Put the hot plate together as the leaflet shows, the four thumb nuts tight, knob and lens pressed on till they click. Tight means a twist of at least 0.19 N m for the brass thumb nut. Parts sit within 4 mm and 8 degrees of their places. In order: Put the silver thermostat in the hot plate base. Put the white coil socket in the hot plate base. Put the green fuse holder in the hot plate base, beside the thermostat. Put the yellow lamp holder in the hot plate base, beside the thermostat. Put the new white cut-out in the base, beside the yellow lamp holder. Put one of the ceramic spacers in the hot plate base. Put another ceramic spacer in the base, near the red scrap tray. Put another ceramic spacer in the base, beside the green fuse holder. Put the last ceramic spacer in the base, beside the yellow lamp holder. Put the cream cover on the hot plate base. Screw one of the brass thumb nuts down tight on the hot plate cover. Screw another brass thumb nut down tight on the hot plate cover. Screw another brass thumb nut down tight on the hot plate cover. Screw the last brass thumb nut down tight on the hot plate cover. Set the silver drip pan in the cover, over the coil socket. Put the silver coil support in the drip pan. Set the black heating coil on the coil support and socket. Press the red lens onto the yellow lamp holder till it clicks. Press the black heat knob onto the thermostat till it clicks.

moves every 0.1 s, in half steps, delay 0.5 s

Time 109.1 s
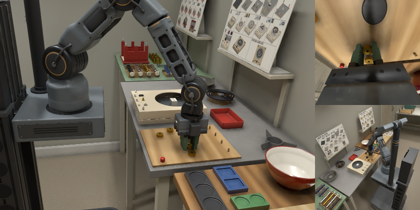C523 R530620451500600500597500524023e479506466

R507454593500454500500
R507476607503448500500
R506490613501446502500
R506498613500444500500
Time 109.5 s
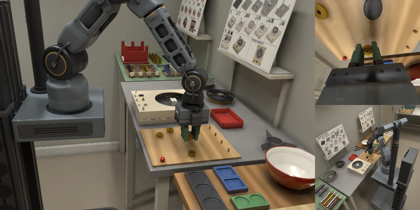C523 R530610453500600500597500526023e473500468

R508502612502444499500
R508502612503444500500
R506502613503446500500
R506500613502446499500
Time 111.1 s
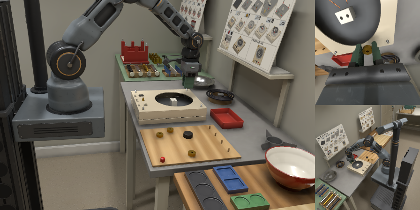C523 R535599541499600499481501598023e473504508

hold
R500500500
hold
hold
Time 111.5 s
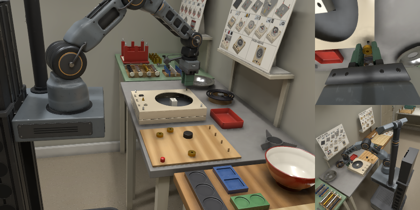C523 R536601553499600500467500594023e475509514

hold
R500506500
R500514500
R500516500500502500500
R500512500
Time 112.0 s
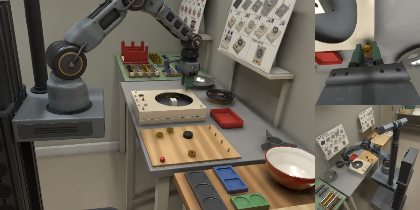C523 R536602553499600500467500594023e475510514

R500508500
hold
hold
hold
R500506500
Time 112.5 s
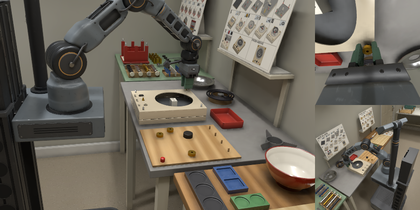C523 R536605553499600500467500594023e476511515

R500512500500508500500
R500510500500550500500
R500504500500594500500
R500502500500618500500
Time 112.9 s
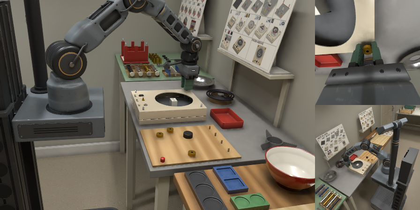C523 R536606553499600500468500595023e476511515

R500502500500622500500
R500502500500624500500
R500502500500624500500
R500502500500624500500
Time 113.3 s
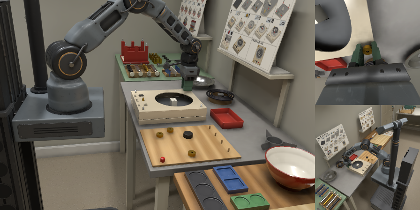C523 R536607553499600500491500600023e477512515

R500502500500624500500
R500502500500624500500
R499502498500622500500
R499502498500622500500
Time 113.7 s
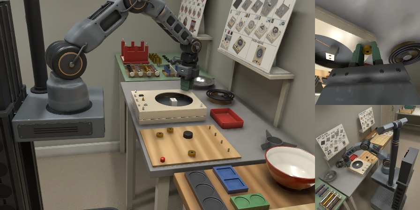C523 R536607553500600500571500570022e477512515

R499502498500624500500
R499502498501624502500
R499502498501622502500
R499502498500622500500
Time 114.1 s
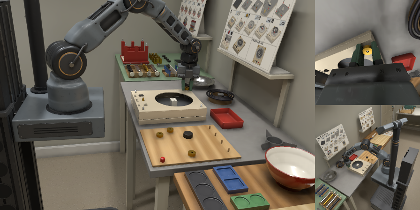C523 R536607553500600500599500488022e477512515

R499502498500624500500
R499502498501624502500
R499502498500622500500
R499502498500622500500
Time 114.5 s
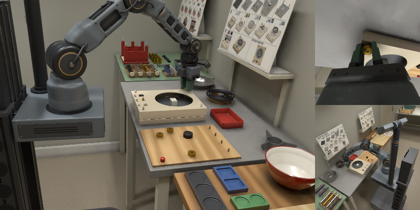C523 R536607553501600500553500415022e477512515

R499502498500624500500
R499502498500624500500
R499502498502622499500
R499502498502622499500
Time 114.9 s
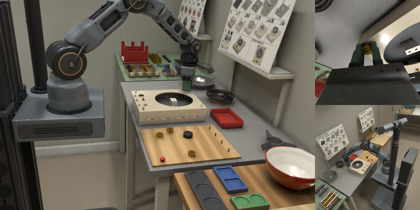C523 R536607553501600500467500406022e477512515

R500500500500624500500
R500500500501624502500
R500500500500614500500
R500500500500574500500
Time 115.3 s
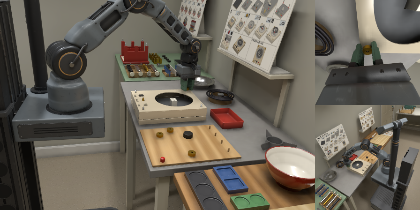C523 R536607553500600499406500467022e477512515

hold
hold
R500500500500500500500
hold
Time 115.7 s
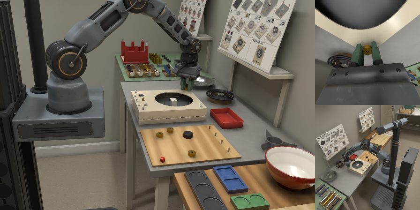C523 R536607553500600499415500553022e477512515

R500500500500500500514
R500500500500500500509
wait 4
R500500500500492500500
R500500500500452500500
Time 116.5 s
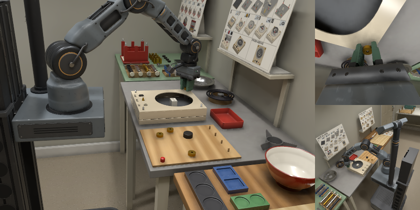C523 R536607553500600499429500570022e477512515

R500500500500410500500
R500500500500388500500
R500500500500382500500
R502500499500382500500
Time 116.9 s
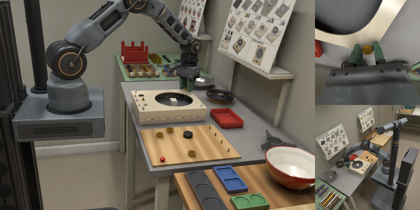C523 R536607553500600499429500570031e477512515

R502500499500382500500
R500500500500382500500
R500500500500382500500
R500500500500382500500
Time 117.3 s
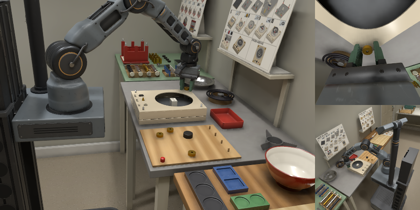C523 R536607553500600499403500523031e477512515

R500500500500384500500
R500500500500384500500
R500500500500382500500
R500500500500382500500
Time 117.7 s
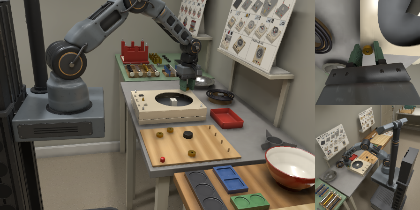C523 R536607553501600500419500441031e477512515

R500500500500382500500
R500500500500382500500
R500500500499382498500
R500500500499384498500
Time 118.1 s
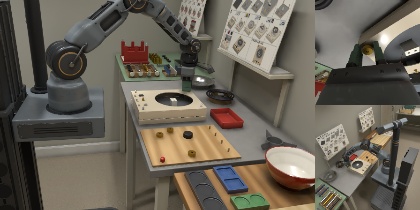C523 R536607553501600500491500400031e477512515

R498500501500382500500
R500500500500382500500
R499500498500382500500
R499500498500384500500
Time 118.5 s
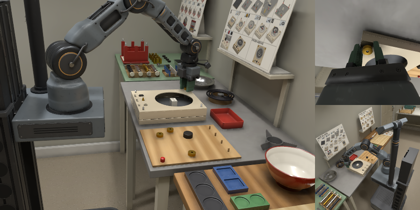C523 R536607553500600501570500428031e477512515

R500500500500390500469
R500500500500430500500
R500498500500474500500
hold
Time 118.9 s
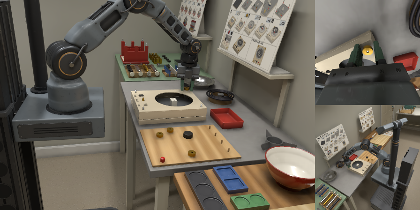C523 R536607553500600501600500506031e477512515

hold
R500500500500500500500
R500500500500508500500
R500500500500548500500
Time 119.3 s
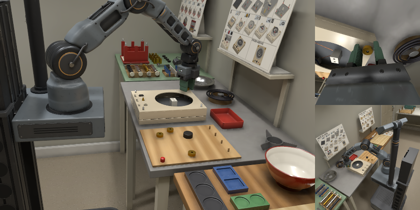C523 R536608553499600500571500570028e477512515

R500500500500590500500
R500498500500612500500
R500498500500618500500
R500498500500618500500
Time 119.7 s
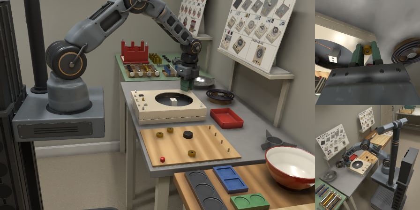C523 R536607553499600500570500571022e477512515

R500498500500618500500
R500498500500618500500
R500498500500618500500
R499498498500618500500
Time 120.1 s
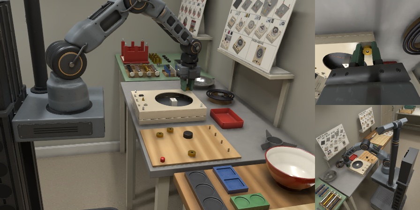C523 R536607553500600501597500525022e477512515

R499498498500618500500
R499498498500616500500
R499498498501616502500
R499498498501618502500
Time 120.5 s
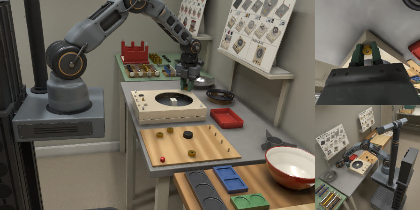C523 R536608553500600500582500443022e477512515

R499498498500618500500
R499498498500618500500
R499498498500618500500
R499498498500618500500
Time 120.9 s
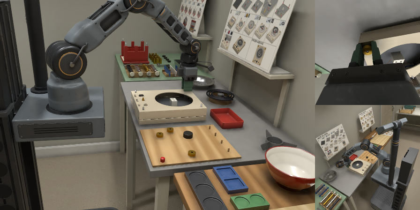C523 R536608553501600500511500401022e477512515

R499498498500618500500
R499498498500618500500
R499498498500618500500
R499498498500618500500
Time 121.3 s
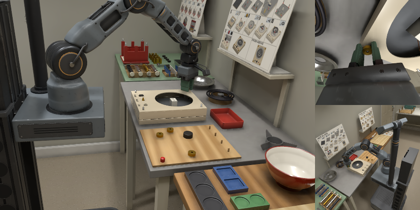C523 R536608553500600500432500427022e477512515

R500498500500610500500
R500498500500570500500
hold
R500498500500504500500
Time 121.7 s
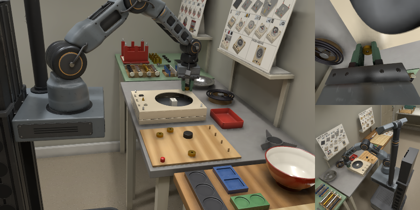C523 R536608553500600499400500503022e477512515

hold
hold
hold
hold
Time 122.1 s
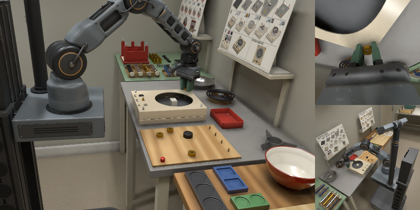C523 R536608553500600499427500569022e477512515

R499496498
hold
hold
R499496498500500500515
R499496498500500500509
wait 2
R500500500
hold
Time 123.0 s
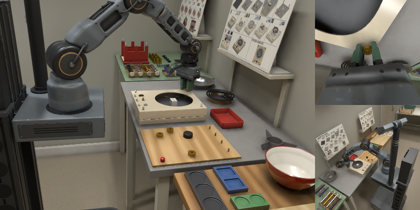C523 R536608553500600499429500570022e477512515

R500500500500474500500
R500500500500428500500
R500500500500396500500
R500500500500384500500
